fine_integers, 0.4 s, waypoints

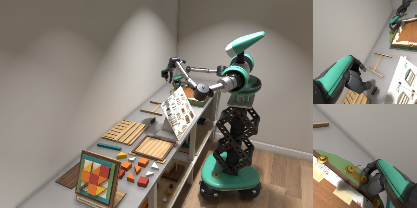R 651 -312 75, -1 1 -100, 99 11 0, 19, tips 14 30 124, 23 64 125, 7 64 125, -10 40 62, -21 39 56. L 532 237 350, 0 0 -100, -82 57 0, 20, tips 15 -22 124, 15 -71 125, 6 -43 74, -10 -41 66, -21 -39 60. Base. Camera -193 2071 1089, 37 -82 -43, -91 -41 0
65110,-31219,7456,-20869,-23362,-38,1903,1373,2988,12365,2344,6420,12488,655,6361,12510,-1008,4030,6208,-2087,3898,5622,53170,23658,35001,14588,-27813,22,1985,1518,-2246,12428,1487,-7121,12549,645,-4341,7397,-992,-4053,6573,-2098,-3869,5995,0,0,0

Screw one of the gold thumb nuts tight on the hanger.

65028,-31036,7456,-28764,-12382,76,304,1687,3838,12160,2305,6046,12375,595,5842,12292,-1004,4073,5816,-2014,4001,5350,53192,23651,34879,14450,-27902,27,1955,1536,-2280,12428,1477,-7161,12545,637,-4267,7332,-997,-4058,6505,-2071,-3860,6003,1,40,-1
